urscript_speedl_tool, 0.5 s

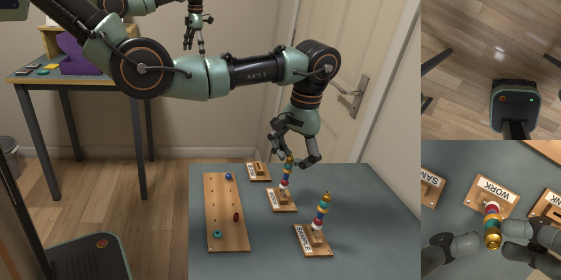R 203 375 527, 0 100 0, -58 0 82, 17, tips 0 -18 129, 12 16 131, -12 16 131. L -53 295 1184, 0 100 0, 46 0 -89, 126, tips 0 75 145, 12 -74 147, -12 -74 147. Base. Camera 502, 2 52 85, 100 -4 0

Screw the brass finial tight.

speedl(in_tool([-0.002, 0.000, 0.001, 0.01, 0.00, -1.73]), a=5) # right
rq_move(244) # right
set_thumb([0.000, 0.011, 0.000]) # right
set_index([0.000, -0.009, 0.000]) # right
set_middle([0.000, -0.010, 0.000]) # right
speedl(in_tool([0.000, 0.000, 0.000, 0.00, 0.00, 0.00]), a=5) # left
rq_move(0) # left
set_thumb([0.000, 0.000, 0.000]) # left
set_index([0.000, 0.000, 0.000]) # left
set_middle([0.000, 0.000, 0.000]) # left
set_base([0.000, 0.000, 0.000])
